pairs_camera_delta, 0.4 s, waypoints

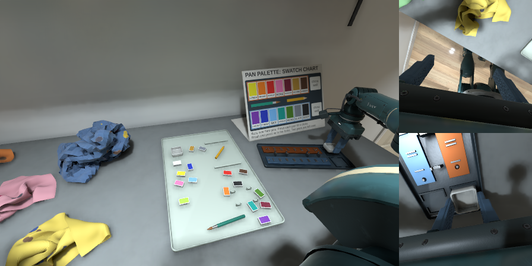R 533 51 683, 0 81 58, 3 -58 81, 43. L -309 141 137, 0 81 59, 87 -30 40, 110. Base. Head -30 36. Camera 477, 0 -81 -59

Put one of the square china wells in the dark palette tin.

R: position x=+0 y=+7 z=+4 rotation rx=-0.1 ry=+0.0 rz=+0.0 grip=-10 | base forward=+0 left=+0 turn_left=+0.0
